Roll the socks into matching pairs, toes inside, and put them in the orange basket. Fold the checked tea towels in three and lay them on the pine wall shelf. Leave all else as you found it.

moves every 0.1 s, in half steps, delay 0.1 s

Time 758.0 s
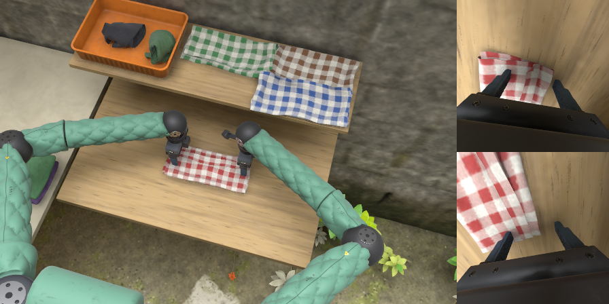C563 R524923459501600503528496596085e598849356 L463923470501600503528496596086e340855436

R502494506
R503494510
R502496514
R503496516
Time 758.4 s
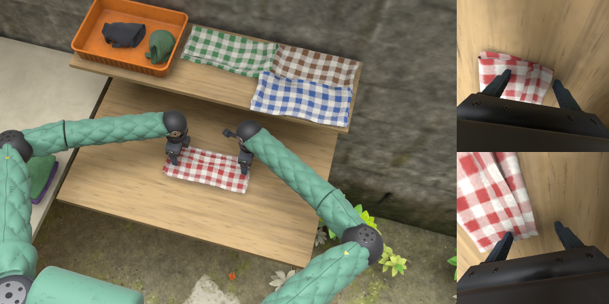C563 R525922461501600503528496596085e597849357 L463923470501600503528496596086e340855436

R504498513
R504496511
R500494508
R500492506
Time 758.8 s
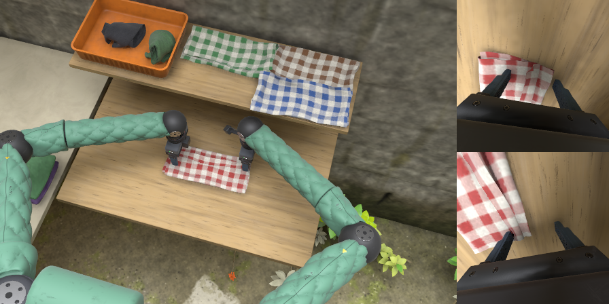C563 R526922464501600503528496596085e596849358 L463923470501600503528496596086e340855436

R501490504
R501490504
R501490504
R499492504
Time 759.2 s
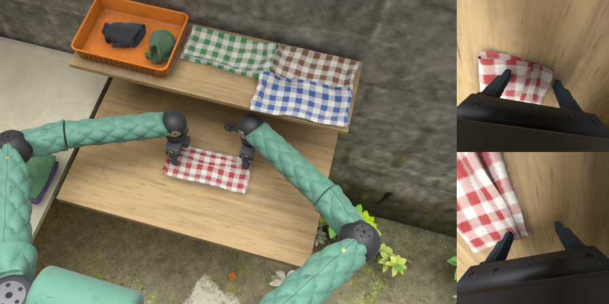C563 R526921465501600503528496596085e596848359 L463923470501600503528496596086e340855436

R500492506
R500494508
R503494510
R504496511
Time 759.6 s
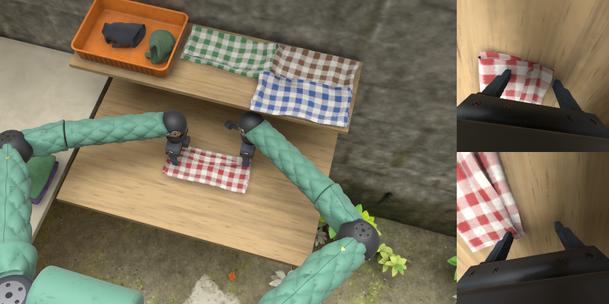C563 R526920467501600503528496596085e595848360 L463923470501600503528496596086e340855436

R505496515e483500520
R505498515
R505498515
R504500513
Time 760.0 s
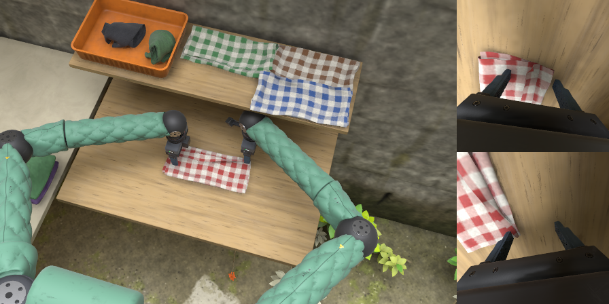C563 R527920471501600503528497596085e594847362 L463923470501600503528496596086e340855436

R504500511
R501502510
hold
hold
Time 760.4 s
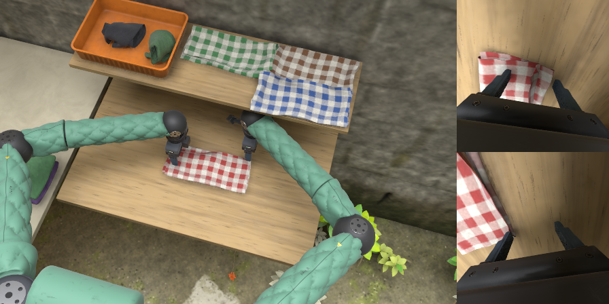C563 R528920473501600503528497596085e592848363 L463923470501600503528496596086e340855436

hold
hold
hold
R502498499
hold
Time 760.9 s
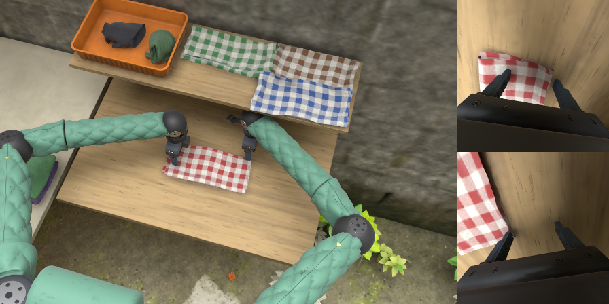C563 R528921474501600503528496596085e592848363 L463923470501600503528496596086e340855436

hold
hold
R498492494500502500500 L500492500
R498488492 L498484501502502499497
R497484490500504500500 L498476501502504499497
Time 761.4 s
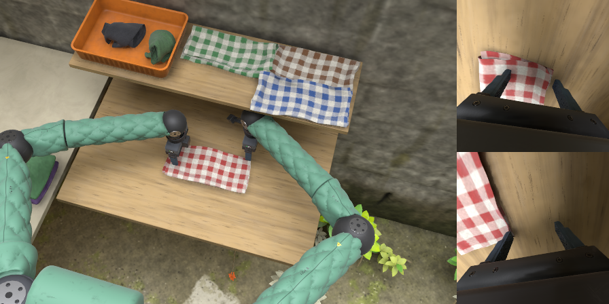C563 R529920473501600503529497596085e592848363 L463923471501600504528496596086e340855436

R496484489500506500496 L498472499500508500496
R495484485500514500500 L499476496500514500500
R494486481501522502493 L499480496500522500496
R493488477499530502500 L497484497498530501500
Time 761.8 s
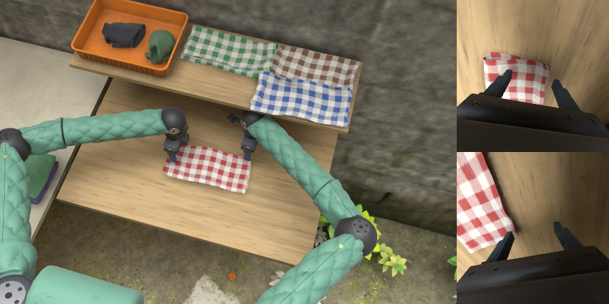C563 R528918472501600503534497594081e594847362 L463919471502600504533496594082e340853437

R494488473499534502496 L494484495498534499497
R493488469499536502500e503504495 L493488492499536498500e501494502
R491490465499538502497e506504492 L493488490499538498496e501492502
R491490465499536502500e504508493 L492488488500538500500
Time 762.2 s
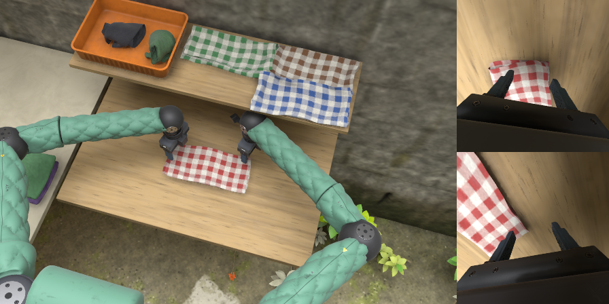C563 R527916465500600502558498582071e596847359 L462916470503600502557496582071e338851437

R493492464497536503497e504510493 L492490488498536501497
R494492466497536503500 L492492488498536499500
R493494469499536502496 L493492490498536499497
R492494473499536504500 L493494492499536498500
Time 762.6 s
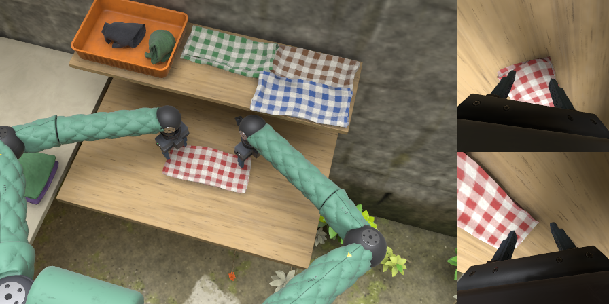C563 R525915459499600501577500563064e599847355 L460915467504600500577497564065e336849437

R492496475499536504500 L494494494499536498497
R494496479499538502500 L494496494500538500500
R494496481499538502495 L496498495502540499497e505494503
R493498483499538502500 L496500495501538498500
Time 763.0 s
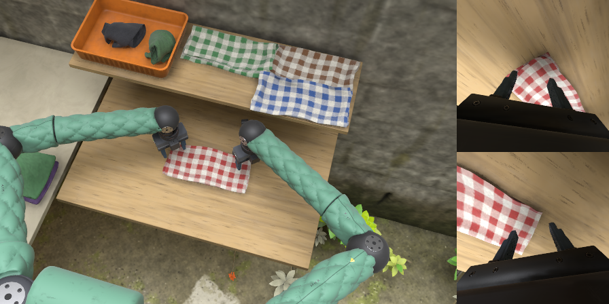C563 R524914454497600501590502543064e601849352 L459914466504600499590497544062e334849436

R495500483499538502497 L496498495501538498500
R495500485499538502500e498506501 L496500493501538498500
R495498485499540502500e498506501 L496500495501538498495
R496498487499538502500 L494502495501538498500
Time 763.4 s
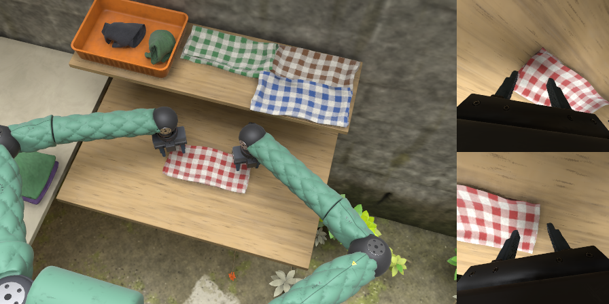C563 R523915451495600501599505513056e602850350 L459914466506600499599495513054e333847436

R496502487497538503495 L497504497501538498497
R497502490499538502500 L497504497501538498500
R495504491498536501500 L497504497501536498500
R496504493498530501500 L497504497502530499500
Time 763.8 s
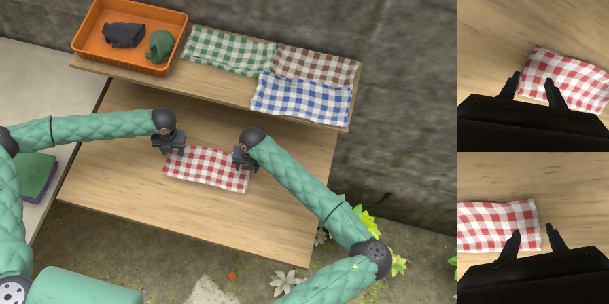C563 R523916449494600502599506485051e603852348 L458916465507600498599493485051e332848436

R496500495499522502500 L498502499502522499500
R499498498501512502500 L499500498500512500500
hold
L499496498
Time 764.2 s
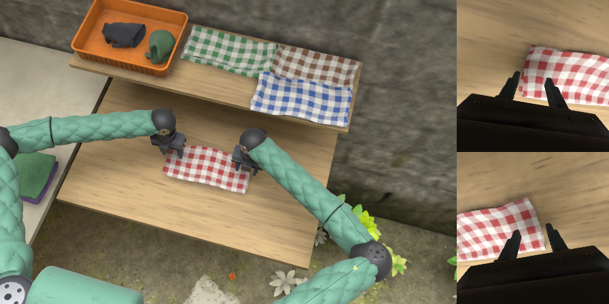C563 R523916448493600502596507472051e603854347 L458917465507600498596493472051e332848435

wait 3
R498506499 L498506499
R498514499 L498514499e511506503
R498520499 L498518501502500499500
R498518499 L498516501
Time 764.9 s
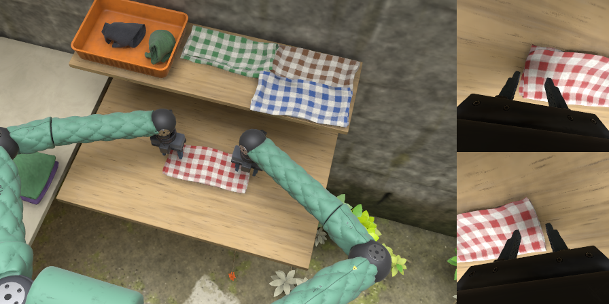C563 R522918448493600502596507472051e603854347 L458918465507600497596493472051e332848435

R498518499 L498518499
R498516499e490504514 L498516499
R498510499e490504514 L498510499
hold
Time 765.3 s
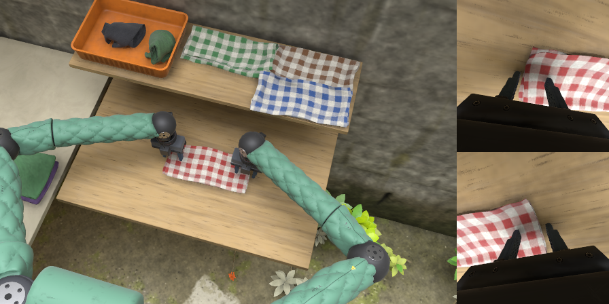C563 R522923448493600502596507472051e602856347 L458922465507600498596493472051e332850435

hold
hold
hold
R499500498 L499500498
R499502498 L499502498
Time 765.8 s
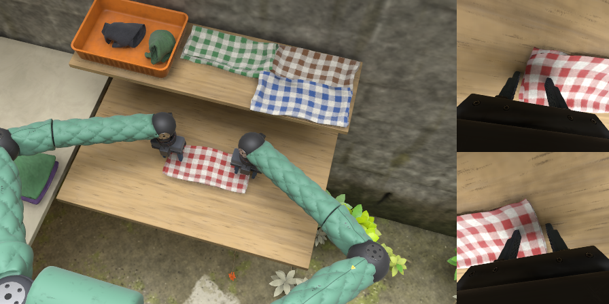C563 R522923449493600502596507472051e602856347 L458923465507600498596493472051e332850435

R498504499 L499504498
R498504499 L499504498
R498504499 L499504498
hold
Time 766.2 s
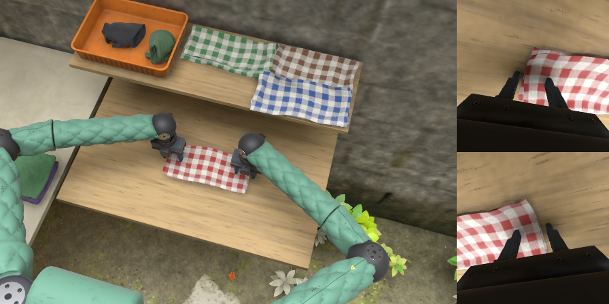C563 R522924449493600502596507472052e602856347 L458924465507600498596493472051e332850435

R498504499500500500500
R498504499500500500491 L501504498500500500492
R496504499 L503504497
R492502500501500502484 L507504496499500498484
